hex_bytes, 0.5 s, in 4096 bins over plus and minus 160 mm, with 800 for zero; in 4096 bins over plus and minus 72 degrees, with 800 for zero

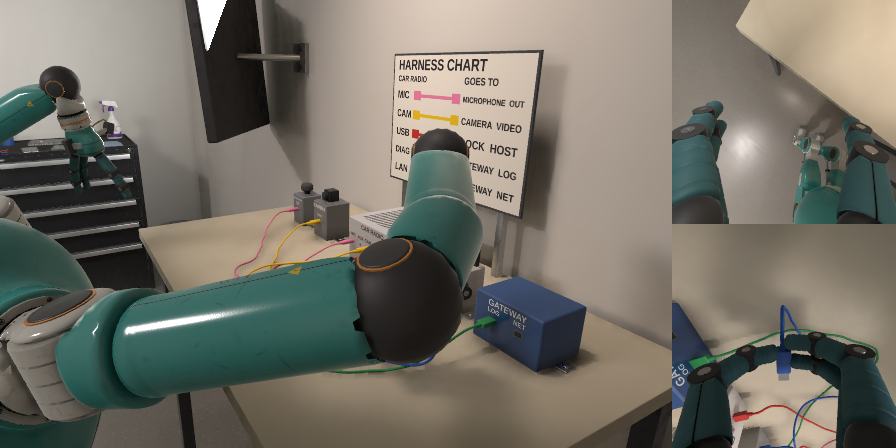R 127 347 607, -3 100 -4, -96 -4 -27, 7, tips 0 -14 129, 12 8 130, -12 12 131. L -520 267 1054, 12 97 23, 89 0 -46, 126, tips 0 75 145, 12 -74 147, -12 -74 147. Base. Camera 432, 0 31 95, 100 0 0

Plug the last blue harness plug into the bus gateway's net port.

8F653F8B57B97D3D79FFF800800800800800800800800800800800800800800800000800800800800800800800800800800800800
